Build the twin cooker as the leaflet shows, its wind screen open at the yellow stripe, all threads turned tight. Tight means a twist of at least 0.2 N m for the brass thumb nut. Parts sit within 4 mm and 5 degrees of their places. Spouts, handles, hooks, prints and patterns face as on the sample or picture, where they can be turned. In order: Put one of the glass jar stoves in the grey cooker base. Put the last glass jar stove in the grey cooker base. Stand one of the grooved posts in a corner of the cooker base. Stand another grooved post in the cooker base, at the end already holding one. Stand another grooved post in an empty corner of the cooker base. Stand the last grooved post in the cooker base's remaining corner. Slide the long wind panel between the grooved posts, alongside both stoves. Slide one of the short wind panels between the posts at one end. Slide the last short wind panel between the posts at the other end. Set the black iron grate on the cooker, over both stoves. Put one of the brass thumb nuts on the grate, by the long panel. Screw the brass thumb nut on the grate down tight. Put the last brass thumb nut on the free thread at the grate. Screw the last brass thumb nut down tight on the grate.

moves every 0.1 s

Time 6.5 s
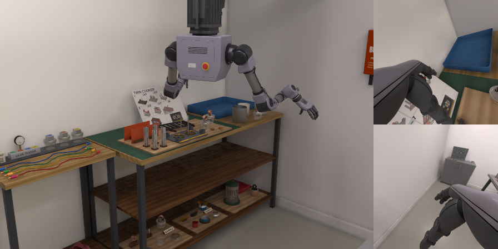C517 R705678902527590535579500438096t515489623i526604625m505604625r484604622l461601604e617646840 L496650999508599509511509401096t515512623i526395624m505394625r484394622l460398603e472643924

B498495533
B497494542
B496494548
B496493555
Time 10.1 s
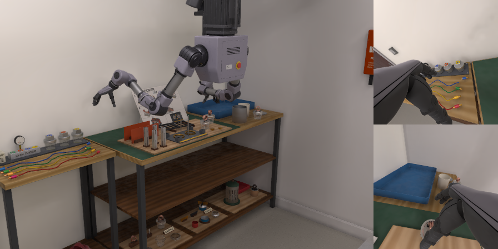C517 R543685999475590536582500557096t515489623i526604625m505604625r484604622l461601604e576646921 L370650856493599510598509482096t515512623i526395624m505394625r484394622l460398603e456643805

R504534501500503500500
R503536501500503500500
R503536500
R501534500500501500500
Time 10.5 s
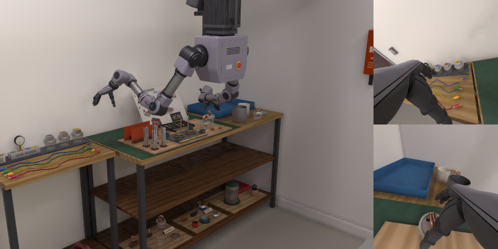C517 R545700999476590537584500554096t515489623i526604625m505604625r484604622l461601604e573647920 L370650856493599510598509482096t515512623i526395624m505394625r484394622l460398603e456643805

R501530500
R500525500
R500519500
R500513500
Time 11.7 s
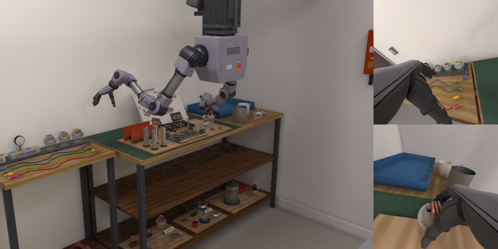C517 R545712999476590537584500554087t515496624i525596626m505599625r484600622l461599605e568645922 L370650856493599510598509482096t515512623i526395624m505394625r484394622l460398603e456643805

Ri500496500m500495500r500495500
Ri500496500m500495500r500495500
Rt500495499i500501500m500495500r500495500
Rt500494499m500495500r500495500
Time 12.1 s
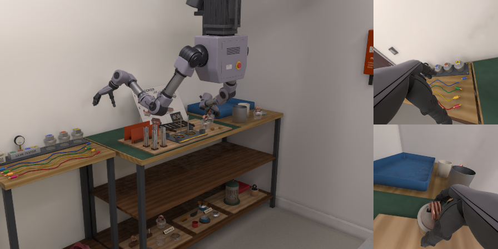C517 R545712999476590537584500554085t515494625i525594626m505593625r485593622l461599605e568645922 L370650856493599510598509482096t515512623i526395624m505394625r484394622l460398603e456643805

Rm500495500r500495500
Rt500503500i500499500m500499500r500496500l500498501
Rt500510502i500495500m500499500l501495502
Rt500518503i499491501m500498500l502493503
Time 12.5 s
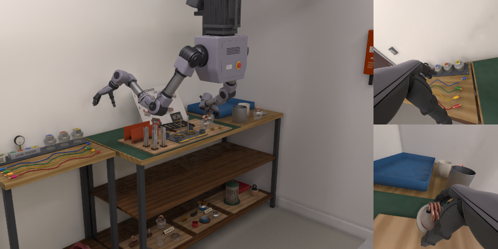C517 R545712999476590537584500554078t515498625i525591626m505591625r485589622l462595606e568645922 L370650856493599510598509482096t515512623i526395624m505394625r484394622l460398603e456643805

Rt500522502i499488501m500494500r500498500l502492503
Rl502493503
Rm500492499
R500496500t501516500i499489500
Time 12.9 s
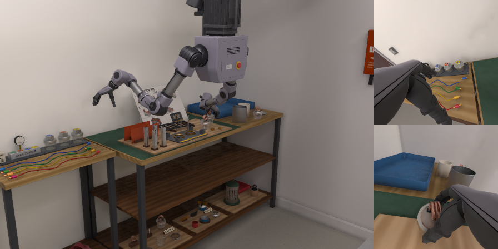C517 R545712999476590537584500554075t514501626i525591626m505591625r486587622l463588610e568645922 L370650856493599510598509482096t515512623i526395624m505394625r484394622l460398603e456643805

R500489500
R498481499500499500500
R496476497500496500500
R490477491500490500500t502518501i499491500m500493500
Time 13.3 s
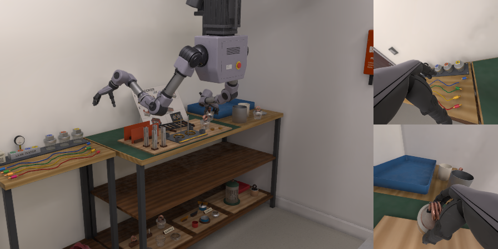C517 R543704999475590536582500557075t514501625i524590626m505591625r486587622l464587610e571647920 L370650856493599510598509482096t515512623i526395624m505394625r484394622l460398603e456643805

R484480485500484500500
R481484482500481500500
R480486482500480500500t503518500i499489500m500492499r500499500l500499500
R480486482500480500500
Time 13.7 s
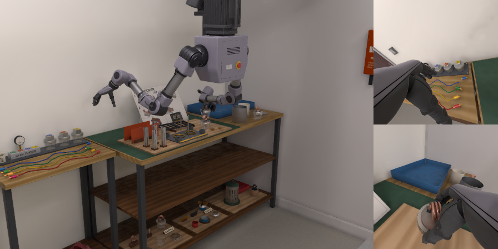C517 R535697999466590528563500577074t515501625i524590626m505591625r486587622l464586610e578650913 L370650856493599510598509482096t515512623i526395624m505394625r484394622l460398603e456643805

R481487482500481501500
R481489481500481501500
R481490480500481500500
R482491480500481500500
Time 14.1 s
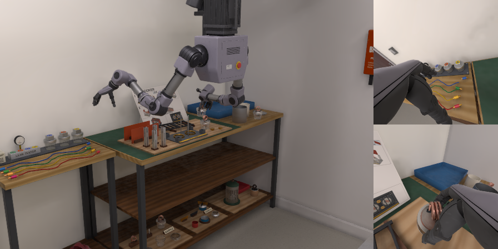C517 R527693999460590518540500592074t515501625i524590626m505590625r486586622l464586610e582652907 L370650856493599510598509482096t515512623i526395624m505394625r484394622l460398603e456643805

R482492479500480501500
R484494477500480501500
R485496476500481500500
R486498475500481500500
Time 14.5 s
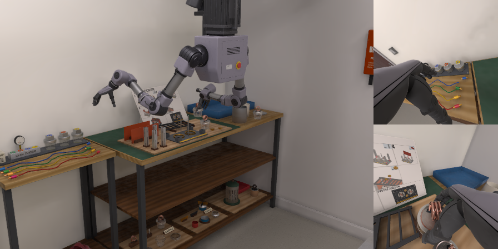C517 R519691996457590506512499599074t516501625i524590626m505590625r486586622l464586610e585654903 L370650856493599510598509482096t515512623i526395624m505394625r484394622l460398603e456643805

R486499475500481500500
R487500474499481500500t501519501
R486499474499480501500
R486500473499480501500
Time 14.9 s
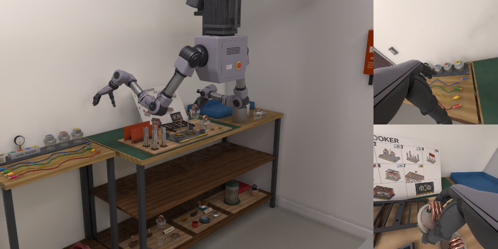C517 R513691984457590493483500599074t515501625i524590626m505590625r486586622l464586610e588654899 L370650856493599510598509482096t515512623i526395624m505394625r484394622l460398603e456643805

R487501474500481500500
R489502474500481500500
R491504473499481500500
R493506474499481500500
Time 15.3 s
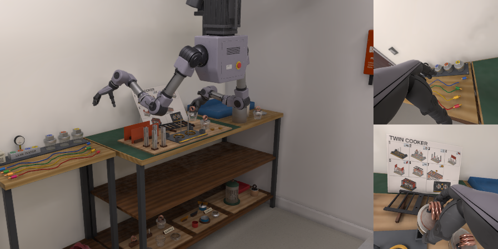C517 R509692972461590481457500590074t515501625i524590626m505590625r486586622l464586610e589655896 L370650856493599510598509482096t515512623i526395624m505394625r484394622l460398603e456643805

R493507473500481501500
R495509473500481500500
R496510473499481500500
R496510474499481500500
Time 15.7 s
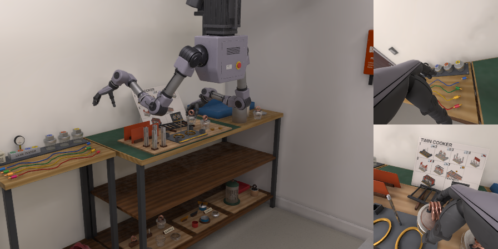C517 R507696960467590471433500574074t515501625i524590626m505590625r486586622l464586610e591655894 L370650856493599510598509482096t515512623i526395624m505394625r484394622l460398603e456643805

R497511473500481500500
R496511473500481500500
R496510474499481500500
R497508480499485500500
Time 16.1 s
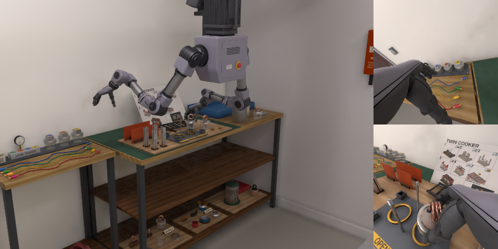C517 R505701948477590463415500553074t515501625i524590626m505590625r486586622l464586610e590655892 L370650856493599510598509482096t515512623i526395624m505394625r484394622l460398603e456643805

R498505487500491500500
R499502493500495501500
hold
hold
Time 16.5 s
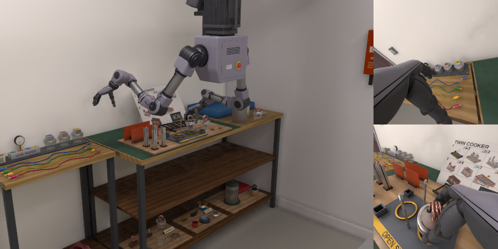C517 R505702946479590462412499548074t515501625i524590626m505590625r486586622l464586610e589655892 L370650856493599510598509482096t515512623i526395624m505394625r484394622l460398603e456643805

hold
R499504500
R498509500500500499500
R498513499
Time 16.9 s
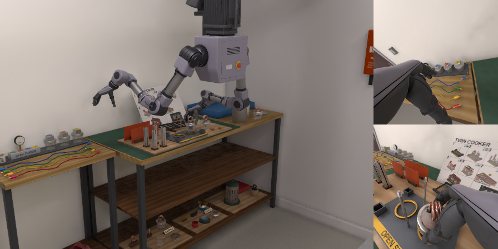C517 R505705946479590461412500548074t515501625i524590626m505590625r486586622l464586610e588656892 L370650856493599510598509482096t515512623i526395624m505394625r484394622l460398603e456643805

R498514499
R499513499
R500510500
R500505501
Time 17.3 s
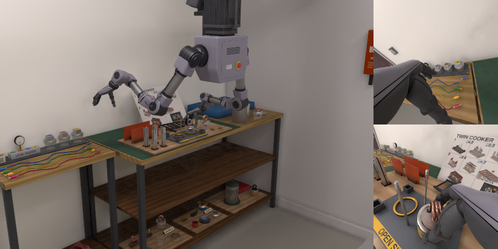C517 R504710945479590461412500548074t515501625i524590626m505590625r486586622l464586610e586656891 L370650856493599510598509482096t515512623i526395624m505394625r484394622l460398603e456643805

hold
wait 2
R500501500t500509501i500495500m500496500
R500502500t499500500i500499500m500499500
Rt500499500i500501500m500501500r500501500l500501500
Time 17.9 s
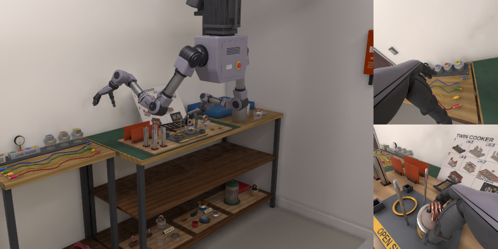C517 R504710946479590462412500548076t515499625i524590626m505590625r486586622l464586610e586656891 L370650856493599510598509482096t515512623i526395624m505394625r484394622l460398603e456643805

Ri500501500
Ri500501500m500502500r500502500l500501500
Rt500500501i500502500r500502500l500501500
Rt500497500i500505500m500504500r500505500l499504499
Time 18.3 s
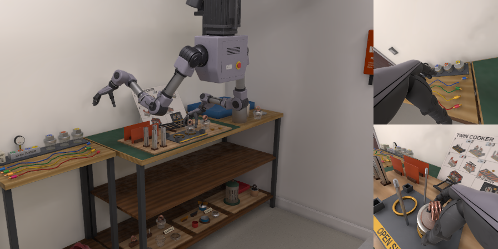C517 R504710946479590462412500548080t515498625i525592626m505592625r486588622l463588610e586656891 L370650856493599510598509482096t515512623i526395624m505394625r484394622l460398603e456643805

Rt500497500
Ri500502500
R500495500t500495499i501506500m500507500r499508500l498507497
R500489500t500494498i501507500m500509500r499510500l498509496
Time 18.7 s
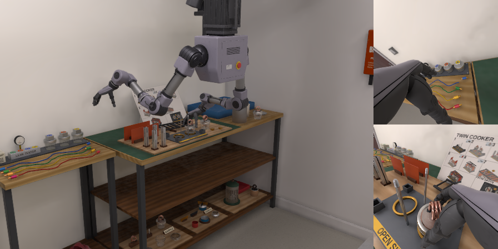C517 R504710946479590461412500548089t515494625i525598626m505597625r485594622l462593608e586656891 L370650856493599510598509482096t515512623i526395624m505394625r484394622l460398603e456643805

R500480500r499509500l498508496
R500473500r500505500l499504498
R500469500t501500500
R501469501500499500500t500501500
